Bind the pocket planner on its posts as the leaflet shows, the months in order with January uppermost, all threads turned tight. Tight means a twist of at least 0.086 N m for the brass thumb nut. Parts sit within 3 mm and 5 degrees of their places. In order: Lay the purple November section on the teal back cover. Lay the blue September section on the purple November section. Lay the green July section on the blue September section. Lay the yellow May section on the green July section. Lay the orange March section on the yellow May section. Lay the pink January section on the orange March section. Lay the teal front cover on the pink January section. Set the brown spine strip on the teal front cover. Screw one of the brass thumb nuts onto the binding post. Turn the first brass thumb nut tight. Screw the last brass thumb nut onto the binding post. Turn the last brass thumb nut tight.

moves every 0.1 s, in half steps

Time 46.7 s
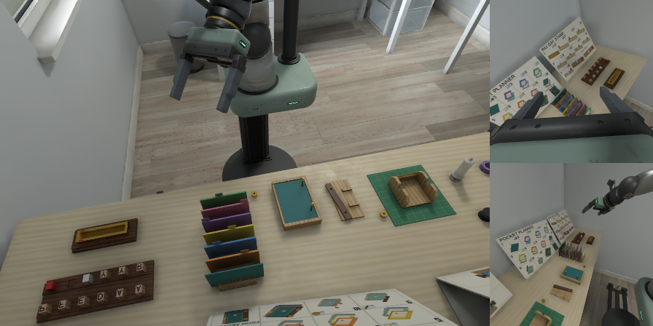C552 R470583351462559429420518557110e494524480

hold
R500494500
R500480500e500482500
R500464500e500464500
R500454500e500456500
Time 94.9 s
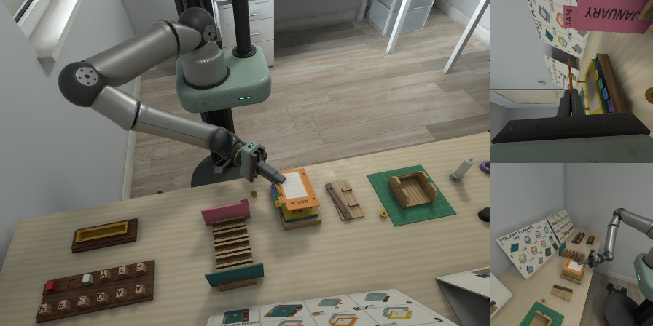C552 R513658357576508435488599497003e400593387

R502516504
hold
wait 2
R499502498
R497506499501500502500
R497508499
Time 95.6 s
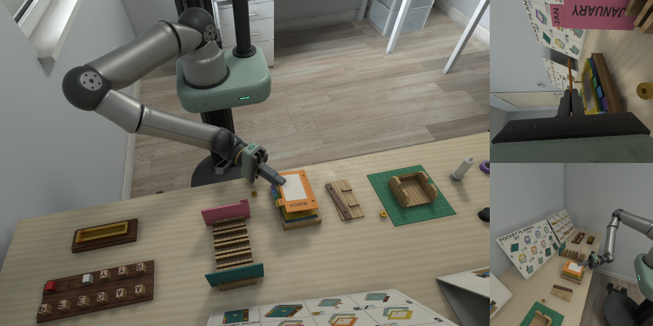C552 R512660357575508434487599498003e401595385

R500510500
R500510500
R500508500
R500510500500500504500
R500512500497500508500
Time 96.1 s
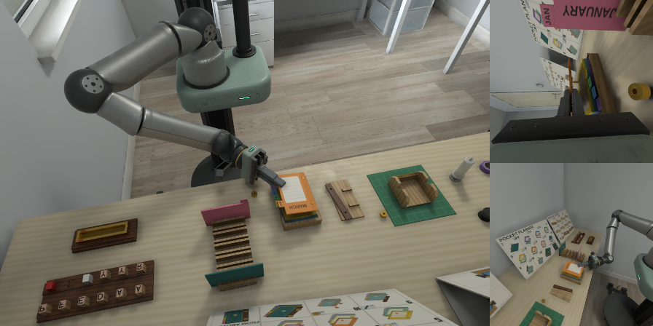C552 R512662357575509434486599498003e402597385

R500510500498500510500
R500512500499500513500
R500512500499500513500
R500506500
hold
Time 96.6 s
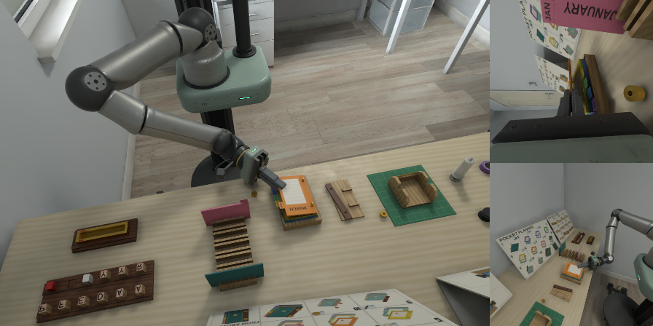C552 R513664357574514434478598496003e404594383

hold
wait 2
R500500500500500500510
R500500500500500500508
hold
hold
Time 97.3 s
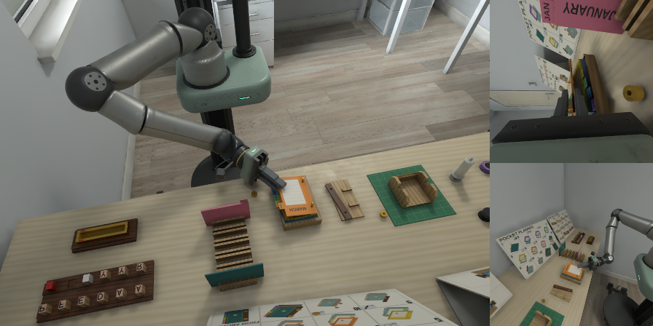C552 R513664357574514434478598497011e404594383

R492500506
R473500523
R460496535498500501500
R459484537494494502500
R465464526486486508505e477434527
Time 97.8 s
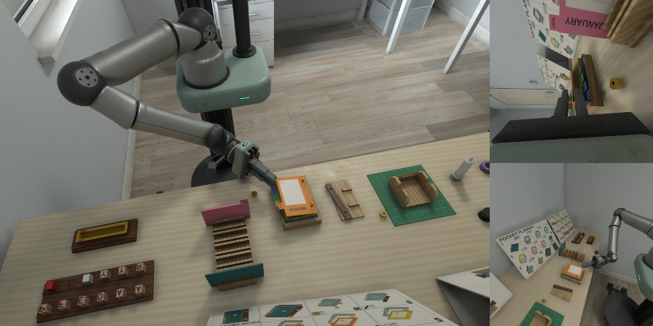C552 R506664362574514434478597495011e398592388

R474432509477474517500
R481416497471466523504e489370555
R481416491465462526500e465398576
R474430485465460526500e446440587
R462454477464460527500e454462574
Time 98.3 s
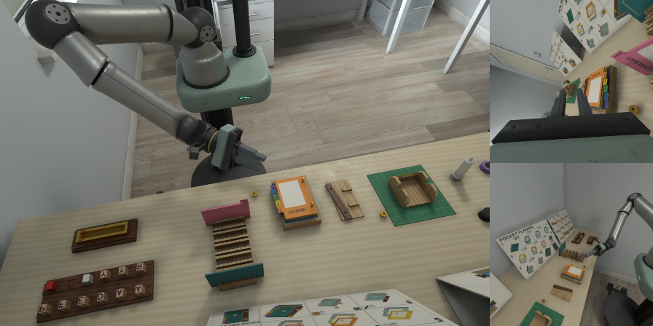C552 R499643363589515457466585460020e390565405

R453476472464460527500
R447494468465460526500e512460519
R444504467464458527500e517472504
R442506466464458527500e517480495
R444508466464460527500
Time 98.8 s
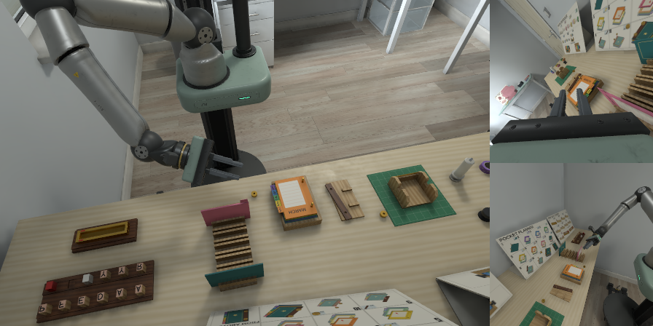C552 R484641354594529485470555422020e391556410

R441508464465460526500
R441510464466460528500
R441508464464460528500
R443508464465460526500
R446512465467462525500
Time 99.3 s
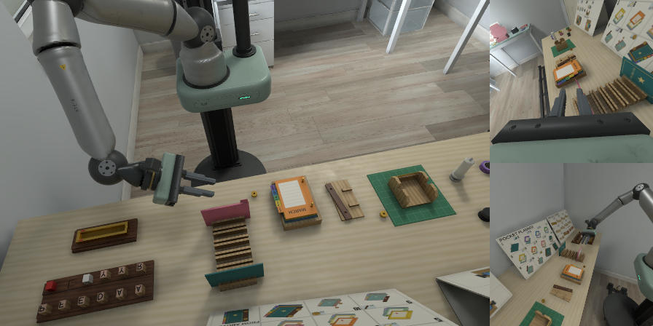C552 R468643344586551506495521402020e399553405

R454518470470466522500
R468526477475474517500e519506479
R486536482482480514500e518510477
R505544491489488509500
R514544496493494505500
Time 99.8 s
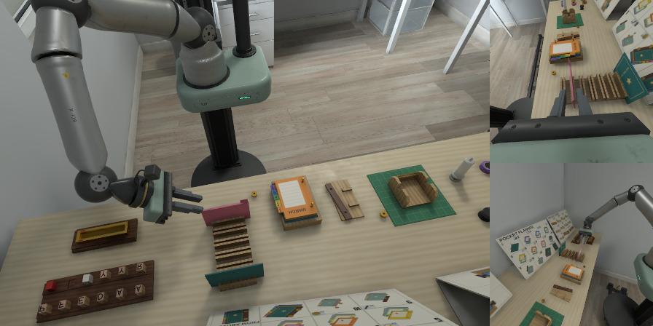C552 R461651338575565513516501401020e403556399

R508524499
R504506500
hold
hold
R514512503
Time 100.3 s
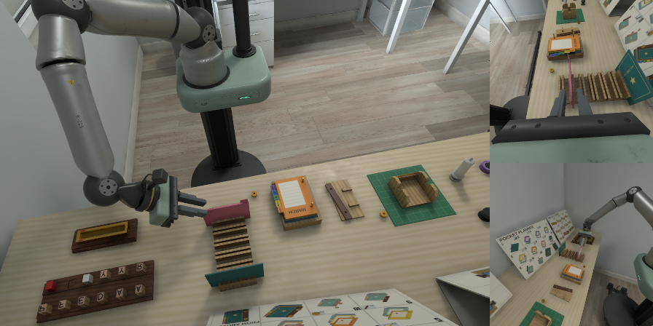C552 R462655338574566513517500401020e404557398

R527524506
R528526505
R521520504
R513512501
R509506500500500500480
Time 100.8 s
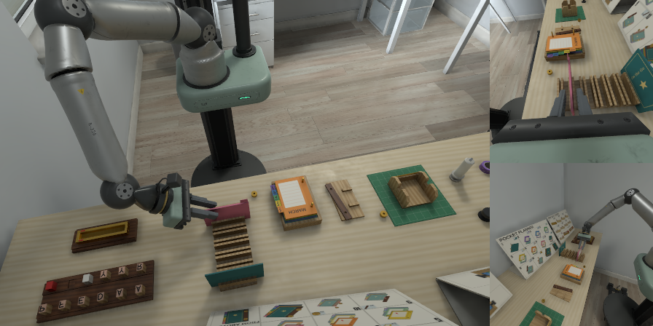C552 R468660339574566513517500401020e405560395

hold
hold
hold
R500496500
R502474499
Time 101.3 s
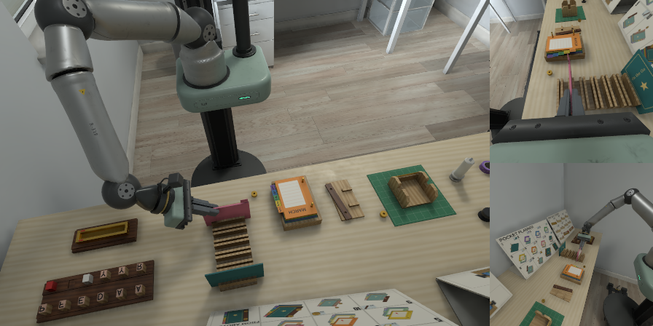C552 R469659339574566513517500401003e405560395

R502446499
R507418501e519444529
R514402503e526436535
R522406506505504496500e521446533
R525422509511510491500
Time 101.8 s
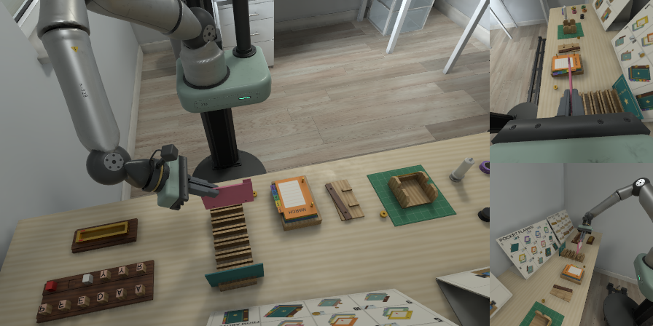C552 R472637340575564512514502401003e409546403

R532452513520518485500
R540480517526526480500
R544502520532530478500
R545512520535534474500
R545514520536536473500
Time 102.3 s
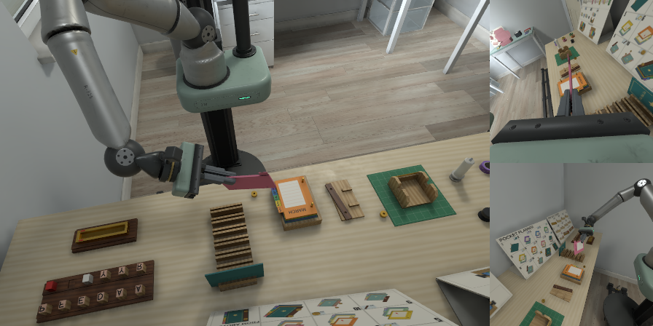C552 R483633345588548507493526404003e406547405

R543516519536534473500e471528497
R543516519535534474500
R543516519535536476500
R540514517535536476500
R540516517535534474500
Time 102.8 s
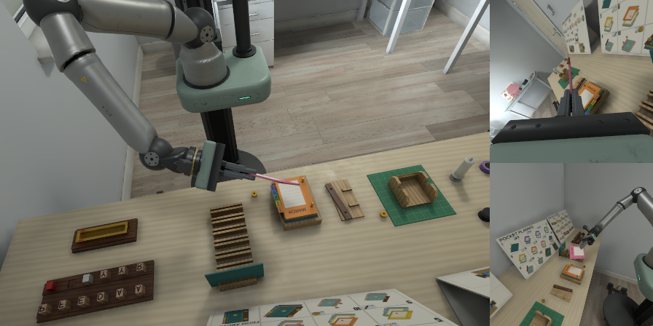C552 R496638350596524486473563427003e396558404

R542516517536534473500
R540516517535536474500e444600502
R538518518535536476500e455594502
R538520516535534474500e493564479
R534526514533532475500e519538463
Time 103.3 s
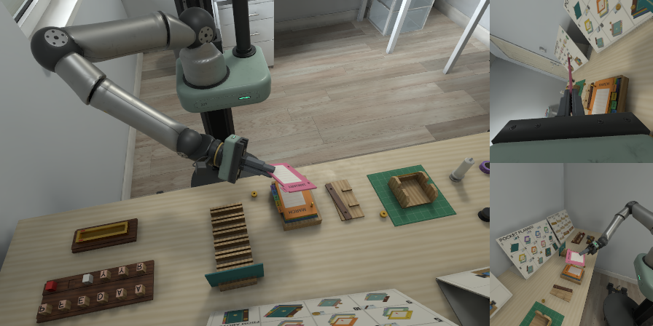C552 R507643355591510460474589462003e385580403

R530534509532532478500e534526453
R523540508531530480500e540532452
R520548507529528481500e542538451
R513556505525526483500e550542450
R511556504522522486500e552536454
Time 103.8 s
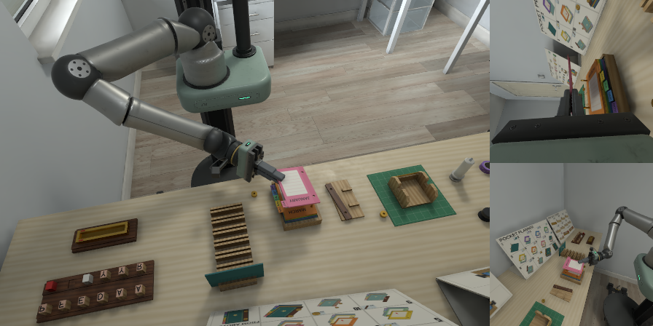C552 R512656357580508440485599493003e396590390

R505536502514514492500e536524472
Re511506491
R500502500
hold
hold
R498502501
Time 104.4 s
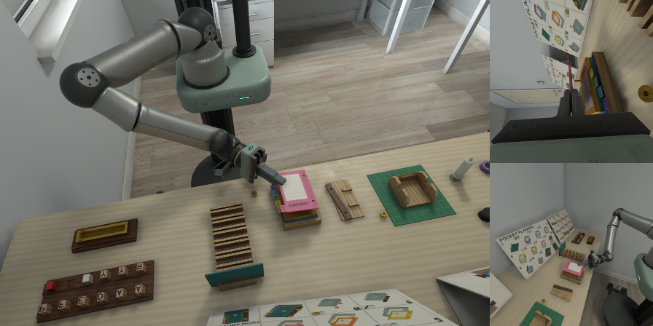C552 R513659357577509437487599498003e401593386

R498506501
R498508501
R500508500
R500510500
R500510500498500501500
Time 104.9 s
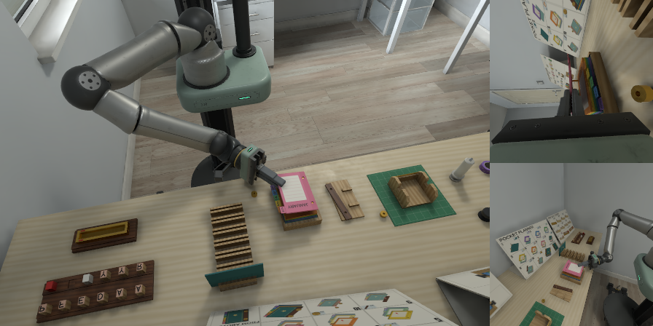C552 R512661357577509437487599498003e400596386

R502510499498500510500
R502510499496500517500
R500508500499500513500
R500502500500500504500
R500500500
